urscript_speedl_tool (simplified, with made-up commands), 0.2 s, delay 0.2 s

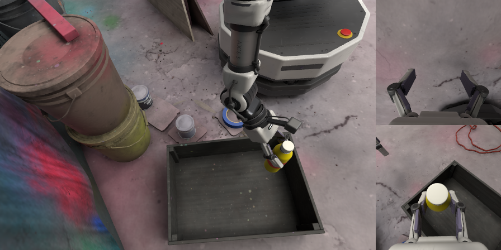R 193 546 190, 54 71 -45, -63 -1 -78, 45. L 583 647 233, 0 100 0, -100 0 2, 96. Camera 793, -10 87 47, 99 11 0

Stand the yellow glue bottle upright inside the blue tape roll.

right: speedl(in_tool([-0.098, -0.135, -0.168, 0.00, 0.00, 0.00]), a=5)
right: rq_move(148)
left: speedl(in_tool([0.000, 0.000, 0.000, 0.00, 0.00, 0.00]), a=5)
left: rq_move(0)
